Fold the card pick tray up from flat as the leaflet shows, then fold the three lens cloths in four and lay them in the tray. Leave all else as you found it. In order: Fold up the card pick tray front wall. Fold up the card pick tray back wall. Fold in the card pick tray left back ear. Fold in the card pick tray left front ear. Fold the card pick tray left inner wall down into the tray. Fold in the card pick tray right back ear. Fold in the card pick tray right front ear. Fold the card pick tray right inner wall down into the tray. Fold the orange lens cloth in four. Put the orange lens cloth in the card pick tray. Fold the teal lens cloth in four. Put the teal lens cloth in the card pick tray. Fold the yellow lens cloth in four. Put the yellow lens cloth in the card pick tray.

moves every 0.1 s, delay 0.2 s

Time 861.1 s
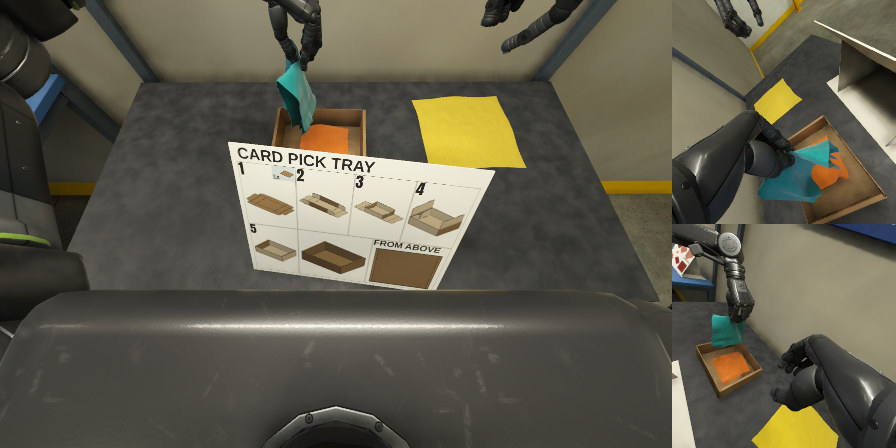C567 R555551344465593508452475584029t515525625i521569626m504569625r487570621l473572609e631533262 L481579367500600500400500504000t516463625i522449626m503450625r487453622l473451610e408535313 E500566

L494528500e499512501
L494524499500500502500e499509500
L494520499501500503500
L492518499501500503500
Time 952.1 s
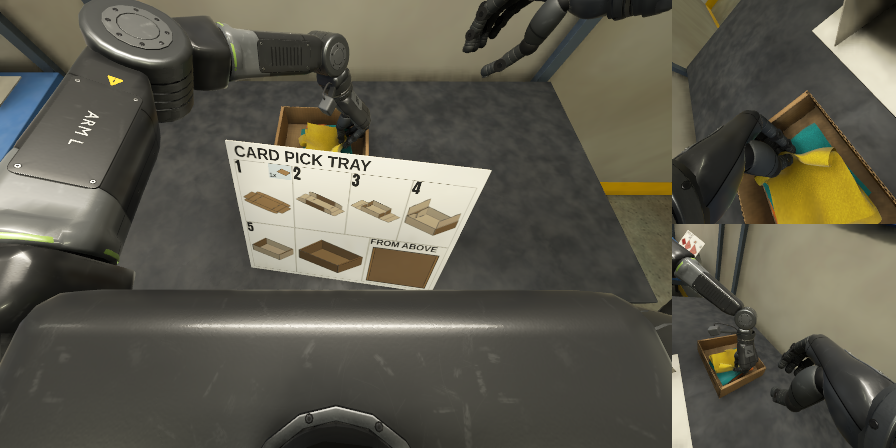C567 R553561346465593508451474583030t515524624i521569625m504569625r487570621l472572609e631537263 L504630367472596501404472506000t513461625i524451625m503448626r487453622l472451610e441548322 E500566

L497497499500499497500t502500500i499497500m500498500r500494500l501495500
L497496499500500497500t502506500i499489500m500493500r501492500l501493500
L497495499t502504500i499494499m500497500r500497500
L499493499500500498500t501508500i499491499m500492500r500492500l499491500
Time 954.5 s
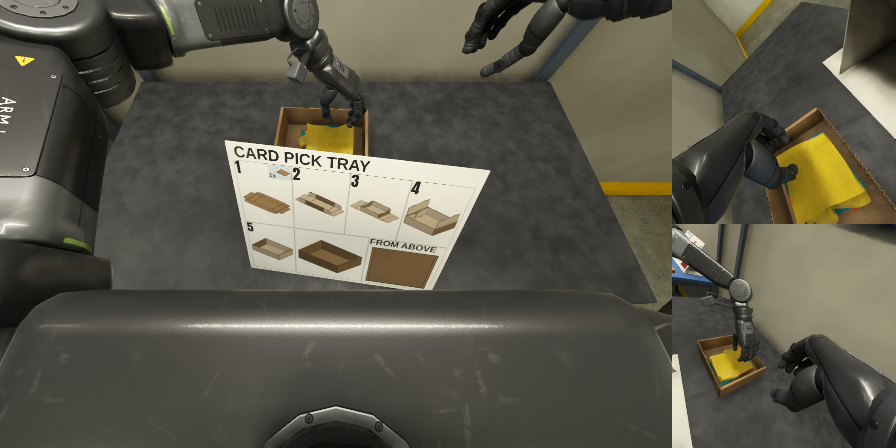C567 R553561346465593508451474583030t515524624i521569625m504569625r487570621l472572609e631537263 L499611366492600501400492505037t515479624i521427625m504427625r488426622l472424610e423542320 E500566

L471513494498500485500e465528485
L472513494498500485500t500501500i500499500m500499500r500499500l501500500e469529484
L477516495499500487500t500503500i500498500m500498500r500498500l501498500
L484518496500500490500t500504500i500497500m500497500r500497500l500496500
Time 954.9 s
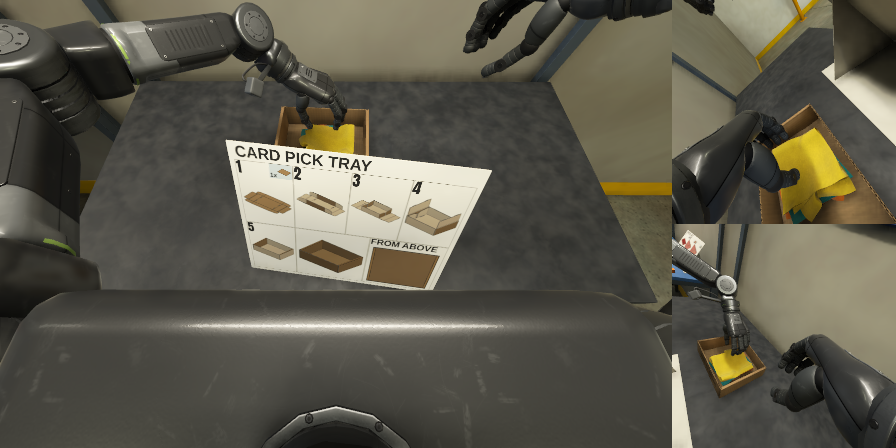C567 R554561346465593509451474583030t515524624i521569625m504569625r487570621l472572609e632538263 L488613364512599500401512505052t515486624i521419626m504419625r488419622l472417610e408550314 E500566

L490520497500500492500
L492520497499500493500
L494513498499500495500
hold
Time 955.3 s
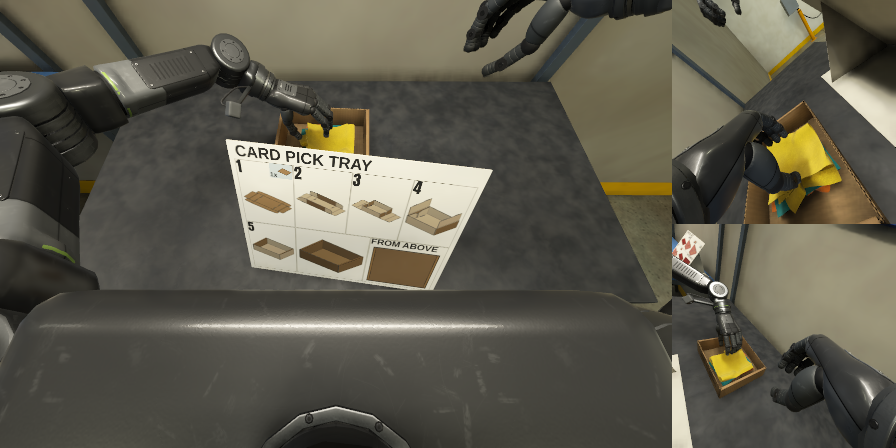C567 R554560346465593509451474583030t515524624i521569625m504569625r487570621l472572609e632537263 L483620363527596499404527505058t515490624i521416626m504416625r487416622l472413610e401560310 E500566

hold
hold
hold
L499500499
L500502499
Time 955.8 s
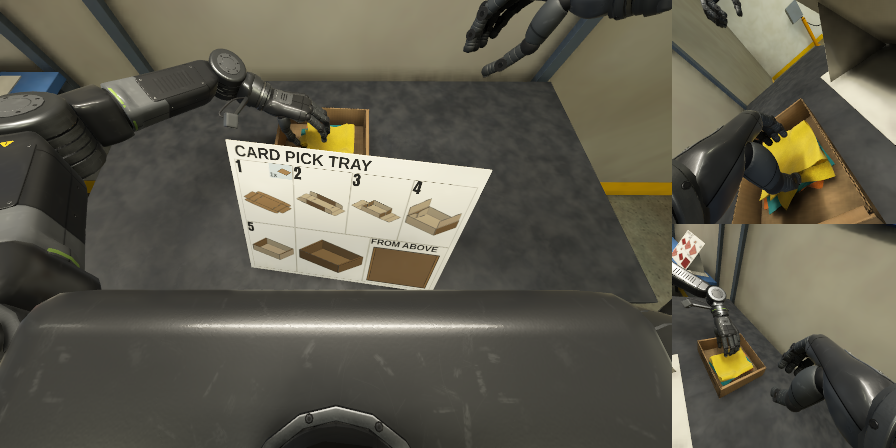C567 R554560346465593508451474583030t515524624i521569625m504569625r487570621l472572609e632537263 L481623363531595498405531505060t515491624i521416626m504416625r487416622l472413610e400564308 E500566

L500504499
L500505499501500500500
L499506499
L500506499
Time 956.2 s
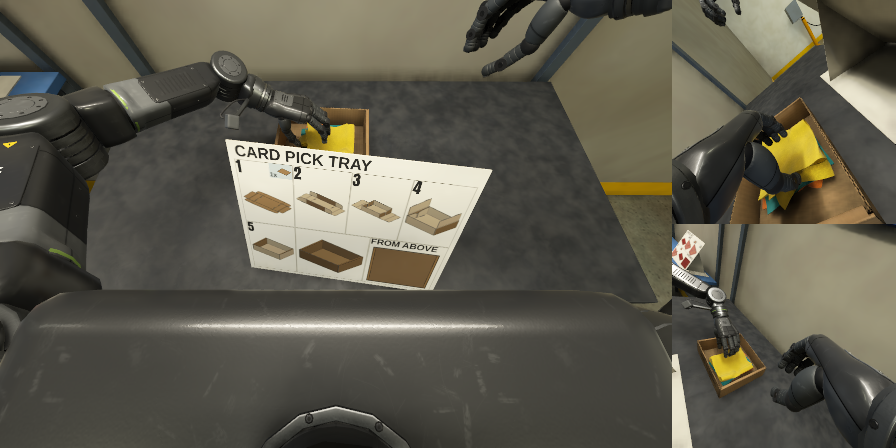C567 R554560346465593508451474583030t515524624i521569625m504569625r487570621l472572609e632537263 L481625363531595498405531505060t515491624i521416626m504416625r487416622l472413610e401565308 E500566

L500506499
L500505499
L499505499
L500505500
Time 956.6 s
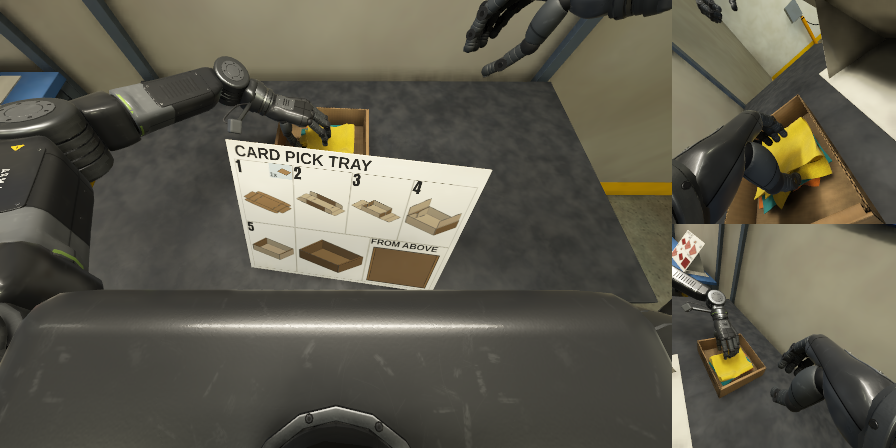C567 R554560346465593508451474583030t515524624i521569625m504569625r487570621l472572609e632537263 L482627363531595498405531505060t515491624i521416626m504416625r487416622l472413610e401566308 E500566

L500505500e503501501
L500505500e503501501
L500505500e503502501
L500505501
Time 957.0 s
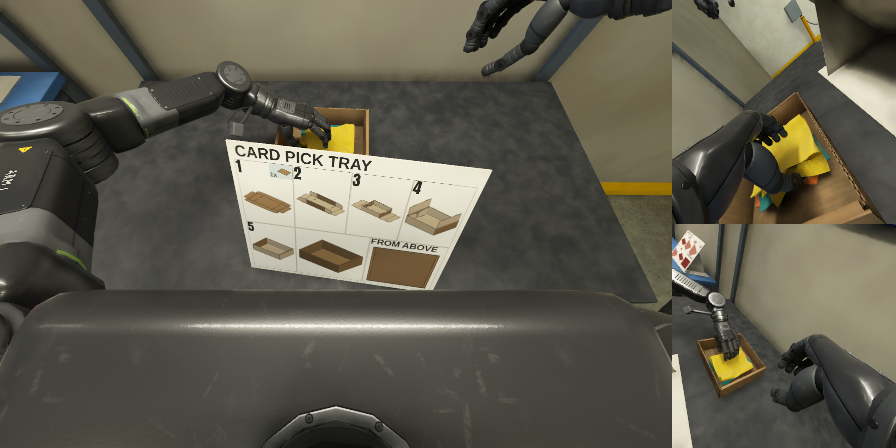C567 R554560346465593508451474583030t515524624i521569625m504569625r487570621l472572609e632538263 L482630363530595499405531505060t515491624i521416626m504416625r487416622l472413610e402568308 E500566

L500503503
L500501504
L500500505
L500499505
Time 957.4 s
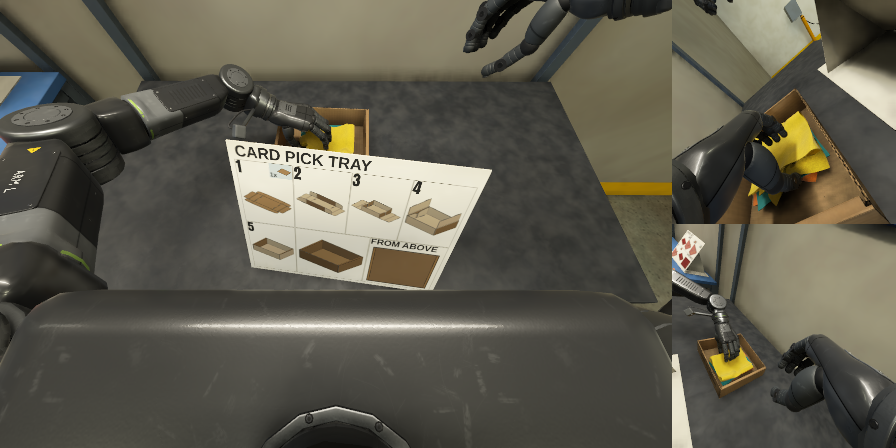C567 R554560346465593508451474583030t515524624i521569625m504569625r487570621l472572609e632537263 L482632364531595499405531505060t515491624i521416626m504416625r487416622l472413610e404569309 E500566

L500499505e506506501
L500499505
L499499505
L499499506
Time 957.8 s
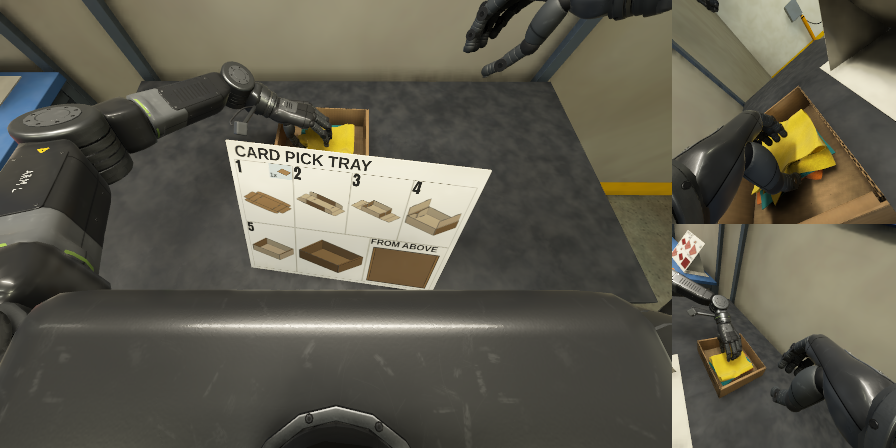C567 R554560346465593509451474583030t515524624i521569625m504569625r487570621l472572609e632538263 L482632366531595499405531505060t515491624i521416626m504416625r487416622l472413610e406570310 E500566

L500499506
L500499506
L499499505
L499498505
